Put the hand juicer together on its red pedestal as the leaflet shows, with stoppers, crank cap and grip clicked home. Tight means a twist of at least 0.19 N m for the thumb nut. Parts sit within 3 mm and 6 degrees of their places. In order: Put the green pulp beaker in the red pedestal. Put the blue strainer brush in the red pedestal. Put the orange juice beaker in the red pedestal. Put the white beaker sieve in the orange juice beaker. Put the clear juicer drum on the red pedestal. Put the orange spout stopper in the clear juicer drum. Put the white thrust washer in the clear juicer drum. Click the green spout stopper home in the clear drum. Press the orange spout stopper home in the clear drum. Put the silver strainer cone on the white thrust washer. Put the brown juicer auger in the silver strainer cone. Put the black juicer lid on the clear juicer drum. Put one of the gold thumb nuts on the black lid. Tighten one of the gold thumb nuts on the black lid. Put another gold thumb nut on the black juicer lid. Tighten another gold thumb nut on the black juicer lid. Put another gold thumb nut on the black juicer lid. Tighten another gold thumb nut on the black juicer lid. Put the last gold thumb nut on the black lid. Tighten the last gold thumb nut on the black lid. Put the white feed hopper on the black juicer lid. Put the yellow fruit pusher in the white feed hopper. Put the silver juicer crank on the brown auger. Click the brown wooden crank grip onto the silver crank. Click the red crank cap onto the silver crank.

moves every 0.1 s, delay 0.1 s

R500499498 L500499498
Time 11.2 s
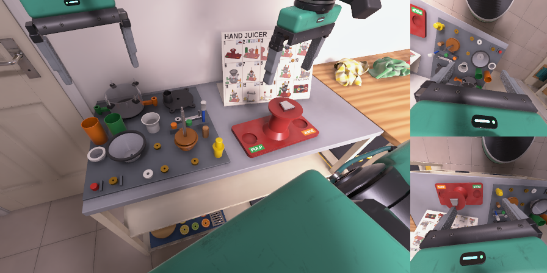C548 R547557345500600499413500450110e631517309 L452545331500600500413500451110e385506267 E470549

hold
L501499499501499499500
L503500499501498497500
L506500498501498495500e498500499
L508500498501497493500e497499497
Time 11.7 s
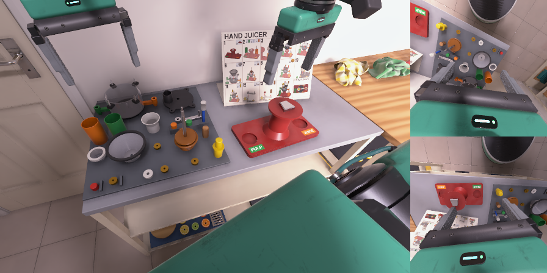C548 R547557345500600499413500450110e631517309 L453546331503600500414503449110e384506267 E470549

L511499498501495491500e496500496
L513498498502494489500e495501495
L515497498502492487500e494500494
L517496497501491485500e493500493
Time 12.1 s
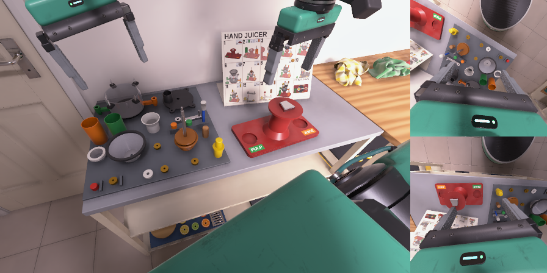C548 R547557345500600499413500450110e631517309 L458545331517598503420516443110e383506265 E470549

L519493498501490483500e492500492
L520491498500488482500e491501492
L522487498499486480500e491501491
L522484499499485477500e490501489
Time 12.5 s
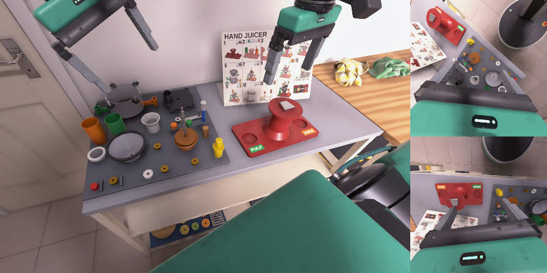C548 R547557345500600499413500450110e631517309 L467543331541591508438535430110e379505261 E470549

L521480500498484475500e489501487
L518476502496482474500e488501487
L515472504494481473500e488502487
L512469505493479471500e487503485
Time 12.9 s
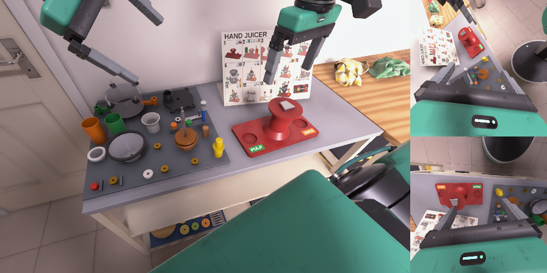C548 R547557345500600499413500450110e631517309 L477532332571567520480547414110e373505254 E470549

L507466507492478469500e487503484
L500463509491478468500e487503483
L492462512489477467500e487504483
L484462514488475465500e486505482
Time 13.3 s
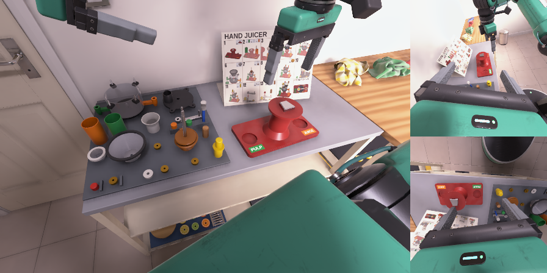C548 R547557345500600499413500450110e631517309 L478518336585538537525534409110e369505248 E470549

L475464516487475464500e487504481
L466468516487475464500e487505481
L457473516486474463500
L449479515486473462500
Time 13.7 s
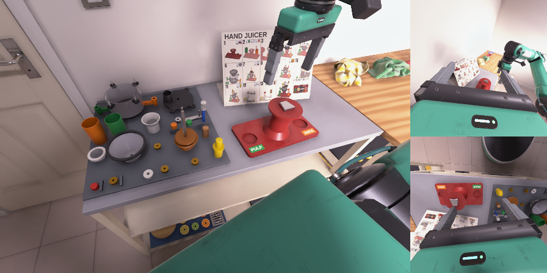C548 R547557345500600499413500450110e631518309 L463502345573500569568482429110e362507237 E470549

L441486513486472462500
L435494509487472463500
L429503503487471463500e490506478
L426513497488471464500e492505478
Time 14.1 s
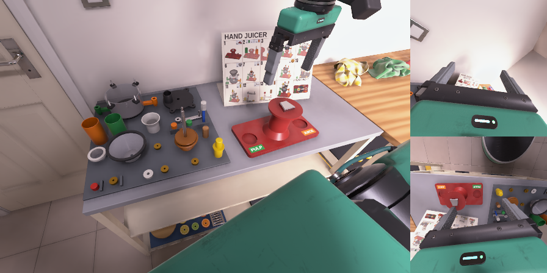C548 R547557345500600499413500450110e631518309 L439499350538487592567435463110e358509230 E470549

L423520491489470465500e493505479
L418527485489467465500e493505479
L412533477489464466500e493505478
L404538468489461467500e494505476
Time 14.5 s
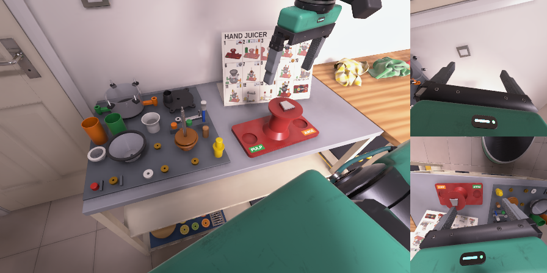C548 R547557345500600499413500450110e631518309 L399512345480502598522403507110e353512217 E470549

L394540458488457466500e495504473
L390541448488454467500e497503472
L397537441489456469500e498503473
R500499499 L410532438490460470500e499502475
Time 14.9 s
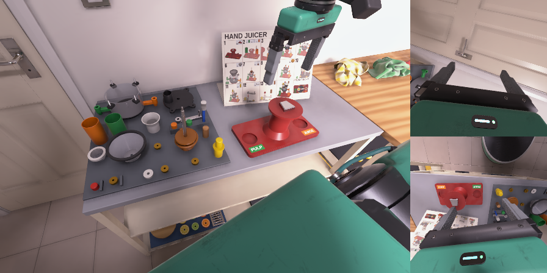C548 R547557345500600499413500450110e631518309 L353530325435540565463409519110e351515204 E470549

L423528436491463471500e500501477
L437525436492466472500e501501479
L449522438493469473500e501502481
L461518441495472474500e501503483
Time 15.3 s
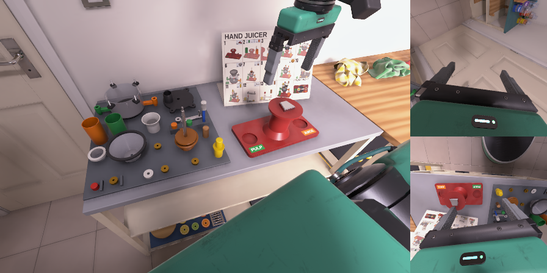C548 R547557345500600499413500450110e631518309 L326541301436571528426433502110e351516195 E470549

L471516446497476476500e501504483
L479513451498479477500e501504485
L485511456498481478500e501503487
L490509462499484480500e500504489
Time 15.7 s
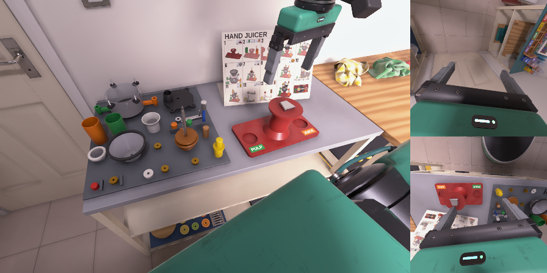C548 R547557345500600499413500450110e631517309 L314548278462592505410464475110e351518187 E470549

L494506467500487483500e500505490
L496505471500488485500e500505491
L498503477500491487500e500503495
L499502481500493489500e501501495
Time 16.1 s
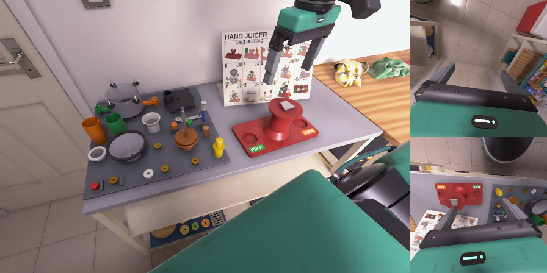C548 R547557345500600499413500450110e631518309 L311552265487599500410488458110e351521181 E470549

L500500485500494491500
L501500489501496494500
L501500494501498496500
L501499497500499498500
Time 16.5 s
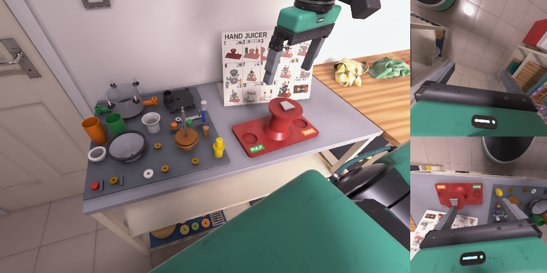C548 R547557345500600499413500450110e631518309 L310552259499600500413499451110e351523179 E470549

hold
hold
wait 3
L501498498
hold
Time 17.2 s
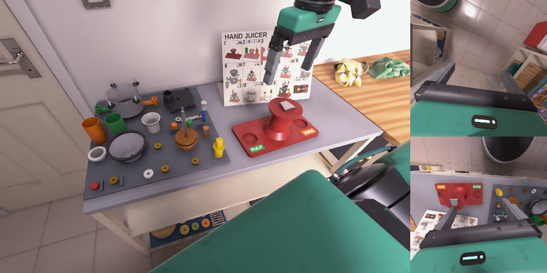C548 R547557345500600499413500450110e631518309 L310552259500600500413500451110e351523179 E470549

hold
hold
B500497496
B501491487
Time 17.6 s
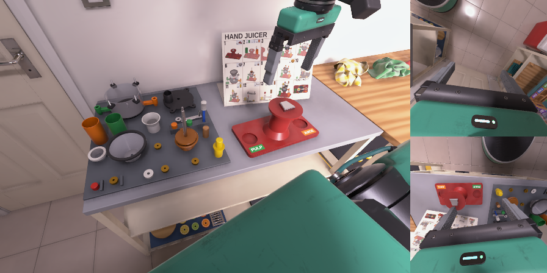C548 R547557345500600499413500450110e631518309 L310552258500600500413500451110e351523178 E470549

B501482474
B501473461
B501466450
B502460441
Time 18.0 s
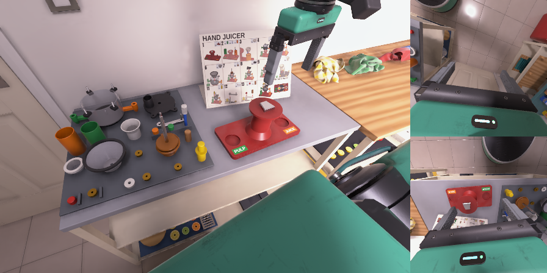C548 R548557346501600499413500450110e629518311 L311552259501600500413501451110e351523175 E470549

B501455434
B501451428
B501450426
B501450427
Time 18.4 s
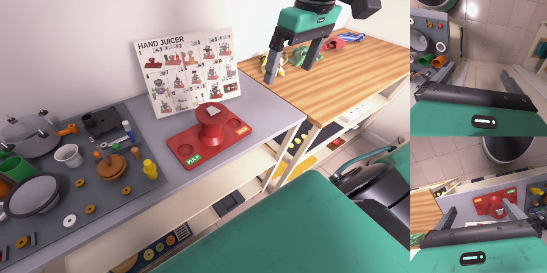C548 R547557345500600499413500450110e627518311 L311552258500600500413500451110e350523172 E470549

B501452429
B501455433
L501499499 B501461442
B501467451
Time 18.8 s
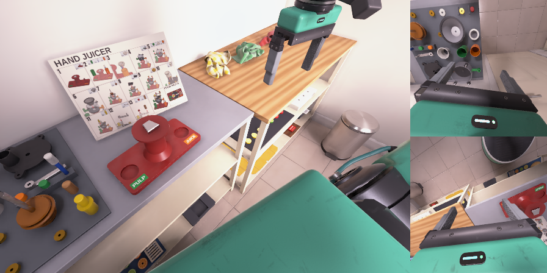C549 R547557345500600499413499450110e627518310 L310552258500600500413500451110e350523173 E470549

B501475463
B501483476
B500492488
hold
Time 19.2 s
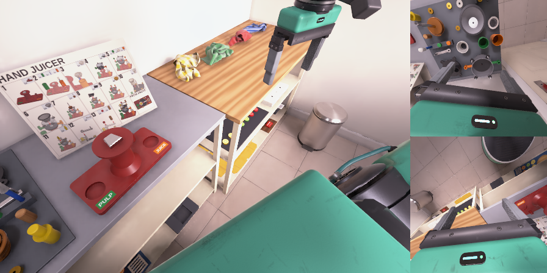C548 R547557345500600499413499450110e630518309 L310552258500600500413500451110e350523177 E470549

hold
hold
hold
hold
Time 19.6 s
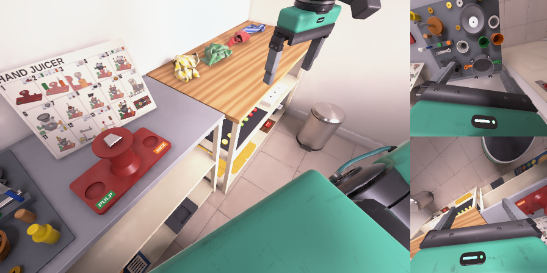C548 R547557345500600499413500450110e632518309 L310552259500600500413500451110e351523179 E470549

hold
hold
hold
E512498
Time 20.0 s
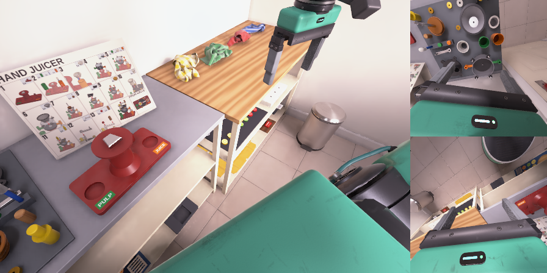C548 R547557345500600499413500450110e631518309 L310552258500600500413500451110e351523179 E470549

E536495
E569491
E601487
E627484
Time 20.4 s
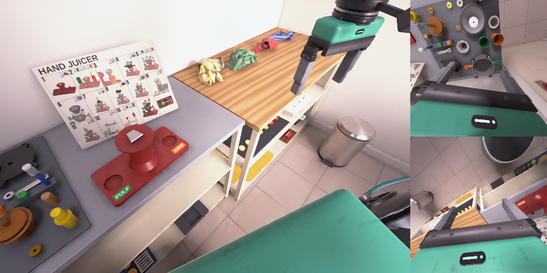C547 R567557334500600499406500467110e644518283 L319553292500600500405500468110e344523206 E480547

E642482
E644481
E635482
E614485
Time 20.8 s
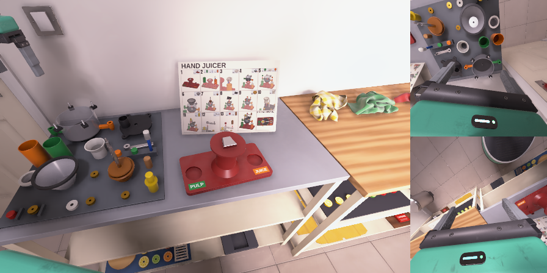C543 R615559275500600499404500527110e648520190 L387554382500600500404500527110e358525297 E515543

E583490
E548494
hold
hold
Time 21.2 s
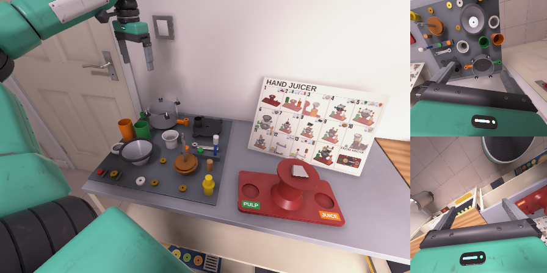C540 R624560232499600499419500558110e626521140 L447555411500600500419500559110e391526341 E535540

hold
hold
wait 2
R499491500 L498499498500501500464
R498484502 L495503497500502500500e496510501
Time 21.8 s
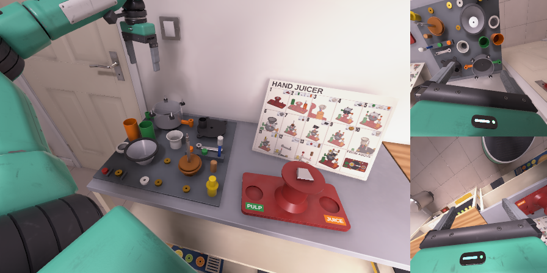C540 R624560230499600499420500560110e624520138 L449555412500600500420500560110e392526343 E536540

R497481503 L490520496500505500500e489527502
R497483503 L486539495500507499500e483536499
R498487502 L484549494501508499500e480537494
R499491500 L485551494501509500500e481537492
